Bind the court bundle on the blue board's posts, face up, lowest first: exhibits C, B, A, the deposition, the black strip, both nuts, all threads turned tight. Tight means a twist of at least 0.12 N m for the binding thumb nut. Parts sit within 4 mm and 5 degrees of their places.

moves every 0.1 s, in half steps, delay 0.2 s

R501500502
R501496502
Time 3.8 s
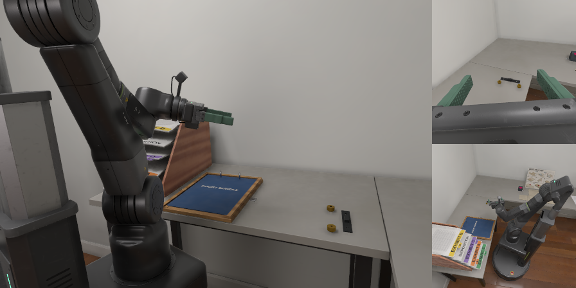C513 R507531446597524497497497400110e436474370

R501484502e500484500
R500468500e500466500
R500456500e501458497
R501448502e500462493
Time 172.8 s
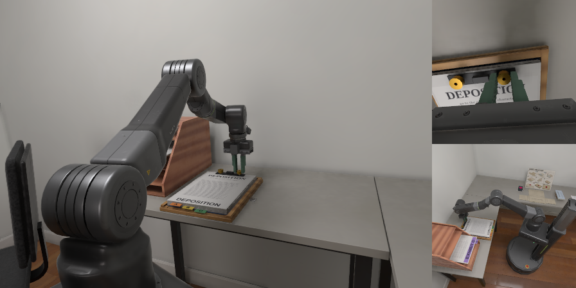C513 R517598525500600500588500452022e476502450

R501498497500610500500
R501498497500610500500
R501498497500610500500
R499498496500610500500
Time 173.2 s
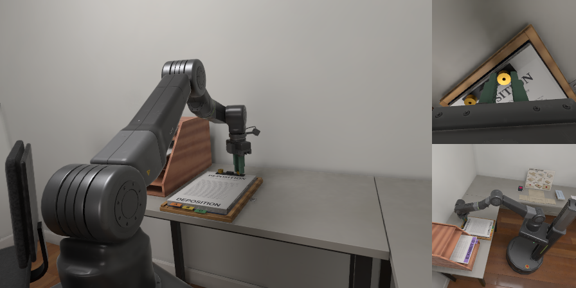C513 R517598525500600500541500409022e476502450

R499498496500610500500
R501498497500610500500
R501498497500610500500
R501498497500610500500
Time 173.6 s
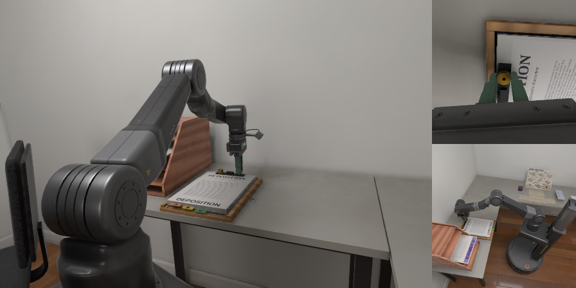C513 R517598525500600500451500413022e476502450

R501498497500610500500
R501498497502610499500
R501498497502610499500
R501498497500610500500
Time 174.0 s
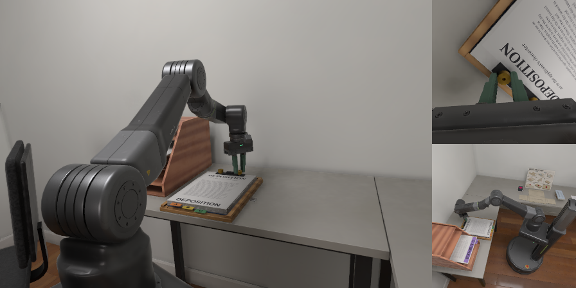C513 R517598525500600500405500468022e476502450

R501498497500612500500
R501498497502612499500
R501498497500610500500
R501498497500610500500
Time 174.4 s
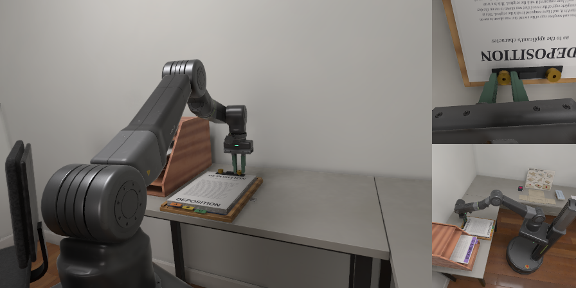C513 R517598525500600500413500549022e476502450

R501498497500610500500
R501498497500610500500
R501498497500610500500
R501498497500610500500
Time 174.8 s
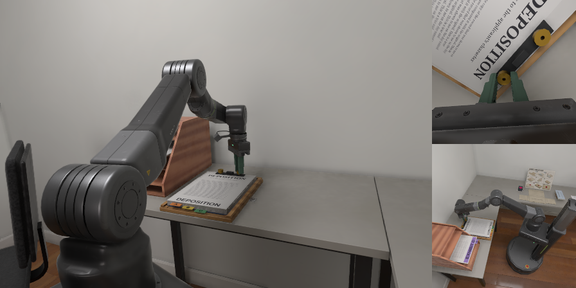C513 R517598525500600500488500599022e476502450

R501498497500610500500
R501498497500610500500
R501498497500610500500
R501498497500610500500
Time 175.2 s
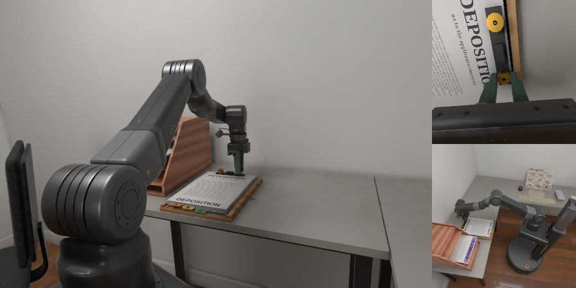C513 R517598525500600500557500582022e476502450

R501498497500612500500
R501498497500604500510
R501498497500564500506
R501498497500524500500
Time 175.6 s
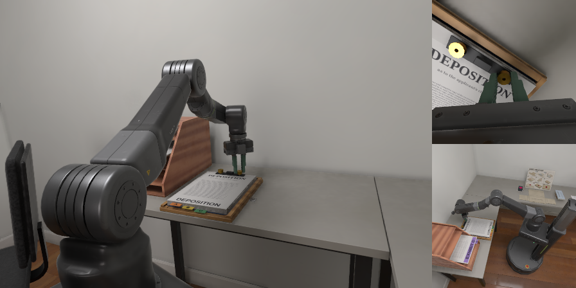C513 R517598525500600500600500504022e476502450

hold
hold
hold
hold
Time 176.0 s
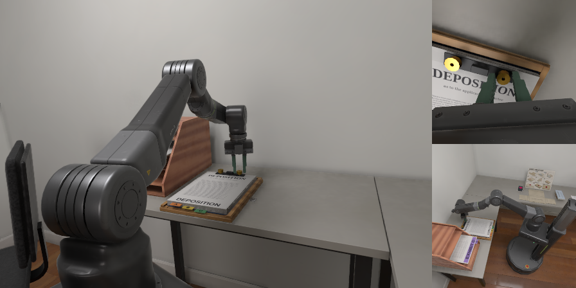C513 R517598525500600500600500494028e476502450

hold
R499498498500454500500
R499498498500408500500
R499498498500392500500
R501496497500390500500
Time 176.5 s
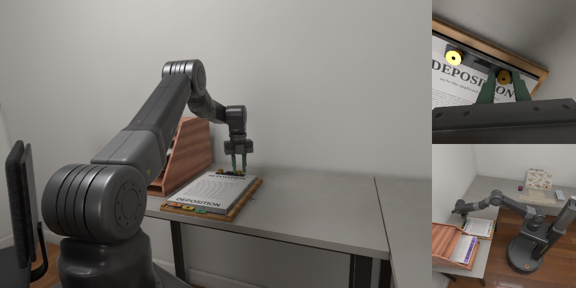C513 R517598525500600500598500517028e476502450

R501496497500390500500
R501498497500390500500
R501498497500390500500
R499498496500390500500
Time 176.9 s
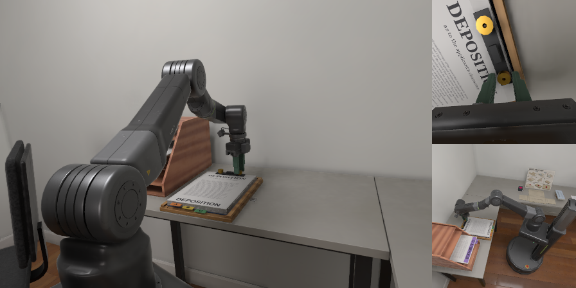C513 R517598525500600500545500589028e476502450

R499498496500388500500
R499498498500388500500
R499498498500390500500
R501498497500390500500
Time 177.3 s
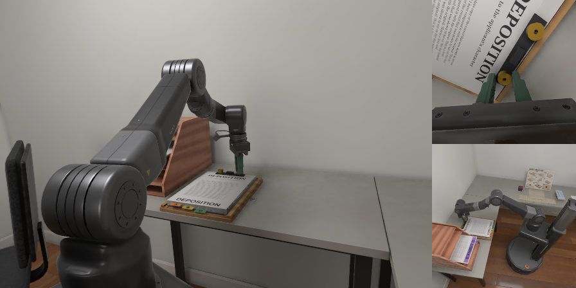C513 R517598525500600500463500593028e476502450

R501498497500390500500
R501498497500390500500
R499498498500390500500
R501498497500390500500
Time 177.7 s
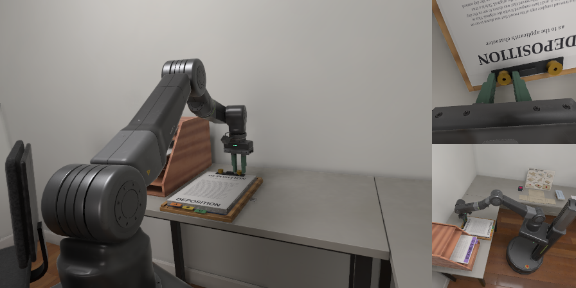C513 R517598525500600500407500536028e476502450

R501498497500390500500
R501498497500390500500
R499496498500390500500
R499496498500390500500
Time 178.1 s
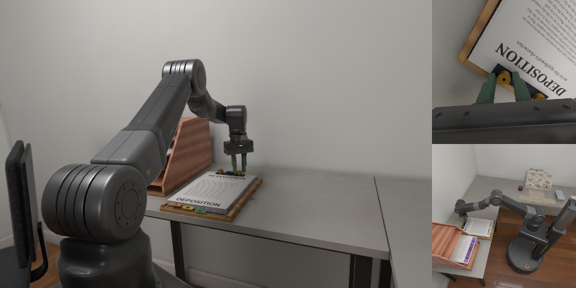C513 R517598525500600500411500455028e476502450

R501498497500390500500
R501498497502390499500
R501498497502390499500
R501496497500388500500
